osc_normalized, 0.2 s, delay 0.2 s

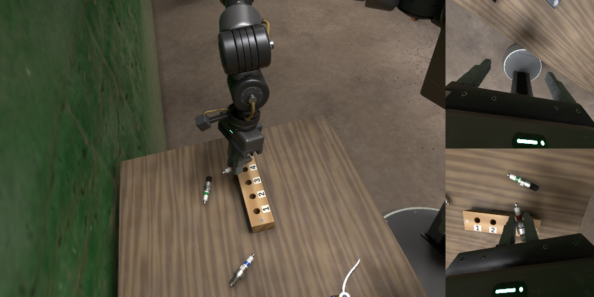R 506 -324 71, 27 0 -96, -2 -100 0, 17. L 367 125 220, 0 0 -100, 0 -100 0, 110. Base. Camera 716 167 718, -24 -63 -74, -86 50 -14

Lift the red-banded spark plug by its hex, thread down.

[-0.201, 0.100, -0.083, -0.005, -0.002, 0.194, 1.00, 0.000, 0.000, 0.000, 0.000, 0.000, 0.000, -1.00, 0.000, 0.000, 0.000]
